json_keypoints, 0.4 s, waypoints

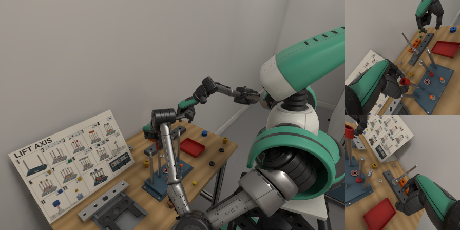R 481 -101 965, 0 -2 -100, 97 25 0, 19, tips 15 23 124, 15 71 125, 7 43 74, -10 40 66, -21 39 60. L 491 147 986, 0 -1 -100, -78 63 -1, 9, tips 15 -30 124, 15 -64 125, 7 -45 63, -10 -43 56, -22 -41 51. Base. Camera 160 678 1498, 39 -77 -51, -89 -46 1
{"right": {"points": [481.3, -98.5, 1084.9, 462.4, -105.4, 965.0, 500.0, -95.6, 964.8], "thumb": [15.3, 22.9, 124.2], "index": [14.9, 70.5, 125.0], "middle": [6.6, 43.1, 74.3], "ring": [-10.1, 40.3, 66.1], "little": [-21.4, 39.1, 59.7]}, "left": {"points": [490.9, 148.0, 1105.9, 479.2, 155.7, 985.8, 501.9, 137.5, 985.9], "thumb": [15.0, -30.2, 123.8], "index": [15.3, -63.6, 124.7], "middle": [6.7, -44.9, 62.9], "ring": [-10.0, -43.2, 55.8], "little": [-21.7, -41.4, 50.9]}, "base": [0.0, 0.0, 0.000]}

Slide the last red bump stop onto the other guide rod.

{"right": {"points": [481.2, -98.3, 1085.0, 462.5, -105.3, 965.1, 499.9, -95.6, 964.9], "thumb": [15.4, 22.8, 124.3], "index": [14.8, 70.4, 125.0], "middle": [6.6, 43.4, 73.9], "ring": [-10.1, 40.4, 65.7], "little": [-21.2, 39.1, 59.8]}, "left": {"points": [488.9, 145.8, 1101.5, 483.0, 153.0, 981.5, 498.2, 140.1, 981.6], "thumb": [16.1, -40.1, 121.1], "index": [16.7, -54.0, 122.0], "middle": [6.6, -45.0, 63.0], "ring": [-10.1, -43.5, 55.6], "little": [-21.3, -41.4, 50.9]}, "base": [-0.1, 0.0, 0.000]}
